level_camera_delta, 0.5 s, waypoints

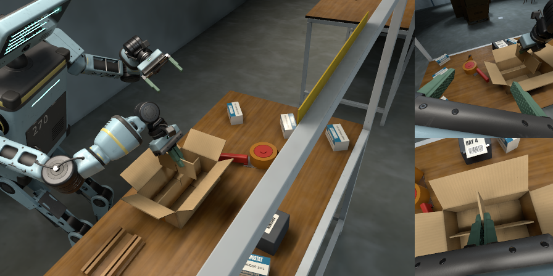R -166 786 804, 43 86 -27, -54 1 -84, 3. L -213 645 1123, 66 42 -63, -75 35 -56, 110. Base. Camera 967, -6 65 76, 100 10 0

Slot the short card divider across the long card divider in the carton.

R500564500500500501497 L500500500 B500500500
